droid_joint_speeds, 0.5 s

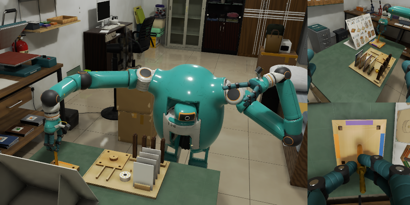R joints 82 78 -57 70 -88 94 -170, 545 -469 145, 1 1 -100, 100 1 1, 3, tips 0 -11 145, 12 7 146, -12 12 147. L joints 34 60 63 142 -60 89 -71, 279 247 414, 59 -75 -29, -78 -62 3, 126, tips 0 75 145, 12 -74 147, -12 -74 147. Torso joints 452. Base. Camera 1492 263 873, -88 -27 -40, -31 95 4

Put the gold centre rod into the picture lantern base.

[0.00, 0.00, 0.00, 0.00, 0.00, 0.00, 0.00, 0.83, 0.000, -0.019, 0.001, 0.000, 0.029, 0.003, 0.000, 0.016, 0.001, 0.00, 0.00, 0.00, 0.00, 0.00, 0.00, 0.00, 0.00, 0.000, 0.000, 0.000, 0.000, 0.000, 0.000, 0.000, 0.000, 0.000, 0.000, 0.000, 0.000, 0.000]
